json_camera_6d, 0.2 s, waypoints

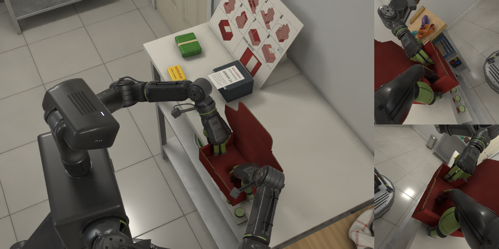R 177 209 1560, 2 62 78, -45 -69 57, 69, tips 15 4 124, 24 91 125, 6 86 125, -10 41 65, -22 40 58. L 92 83 1638, 6 59 80, -51 -67 53, 14, tips 15 -33 125, 24 -62 125, 6 -62 124, -10 -41 57, -21 -39 56. Base. Camera 2244, -2 -60 -80
{"right": {"position": [0.177, 0.209, 1.560], "rotation": [-0.894, 0.362, -0.263, -0.447, -0.692, 0.567], "gripper": 0.069, "thumb": [0.015, 0.004, 0.124], "index": [0.024, 0.091, 0.125], "middle": [0.006, 0.086, 0.125], "ring": [-0.010, 0.041, 0.065], "little": [-0.022, 0.040, 0.058]}, "left": {"position": [0.092, 0.083, 1.638], "rotation": [-0.856, 0.445, -0.265, -0.514, -0.672, 0.533], "gripper": 0.014, "thumb": [0.015, -0.033, 0.125], "index": [0.024, -0.062, 0.125], "middle": [0.006, -0.062, 0.124], "ring": [-0.010, -0.041, 0.057], "little": [-0.021, -0.039, 0.056]}, "base": [0.000, 0.000, 0.000]}

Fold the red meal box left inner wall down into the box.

{"right": {"position": [0.177, 0.186, 1.527], "rotation": [-0.892, 0.365, -0.265, -0.450, -0.673, 0.587], "gripper": 0.068, "thumb": [0.015, 0.005, 0.124], "index": [0.024, 0.090, 0.126], "middle": [0.006, 0.088, 0.125], "ring": [-0.010, 0.041, 0.066], "little": [-0.022, 0.040, 0.059]}, "left": {"position": [0.091, 0.084, 1.642], "rotation": [-0.857, 0.424, -0.293, -0.515, -0.679, 0.523], "gripper": 0.000, "thumb": [0.017, -0.056, 0.117], "index": [0.022, -0.055, 0.123], "middle": [0.006, -0.054, 0.122], "ring": [-0.010, -0.042, 0.059], "little": [-0.021, -0.040, 0.054]}, "base": [0.000, 0.000, 0.000]}
